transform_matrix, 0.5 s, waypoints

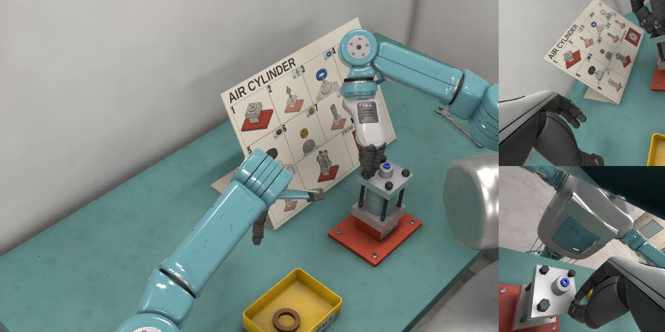R 534 -69 170, 0 1 -100, -91 42 1, 1, tips 16 35 124, 16 60 125, 6 44 73. L 526 189 172, 0 0 -100, -96 28 0, 57, tips 15 -10 124, 21 -83 126, 4 -83 125. Base. Camera -159 616 1005, 64 -40 -66, -52 -85 0
right matrix: -0.425 -0.905 -0.005 0.534 -0.905 0.425 0.008 -0.069 -0.005 0.008 -1.000 0.170; gripper: 0.001; thumb: 0.016 0.035 0.124; index: 0.016 0.060 0.125; middle: 0.006 0.044 0.073
left matrix: -0.282 -0.959 0.002 0.526 -0.959 0.282 0.003 0.189 -0.003 -0.002 -1.000 0.172; gripper: 0.057; thumb: 0.015 -0.010 0.124; index: 0.021 -0.083 0.126; middle: 0.004 -0.083 0.125
base: 0.000 0.000 0.000

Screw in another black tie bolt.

right matrix: -0.756 -0.655 0.003 0.534 -0.655 0.756 -0.002 -0.069 -0.001 -0.003 -1.000 0.171; gripper: 0.000; thumb: 0.017 0.046 0.120; index: 0.018 0.046 0.120; middle: 0.006 0.044 0.068
left matrix: -0.288 -0.958 -0.005 0.526 -0.958 0.288 -0.001 0.189 0.002 0.004 -1.000 0.172; gripper: 0.058
